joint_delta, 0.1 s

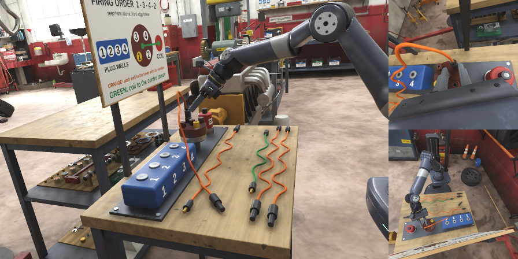R joints 32 46 54 35 47 -52, 700 -285 954, 70 6 -71, 7 -100 -2, 26. Torso joints 377. Camera 488 740 1221, 20 -93 -32, -98 -17 -10

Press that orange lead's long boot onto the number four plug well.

R497445533455539570512
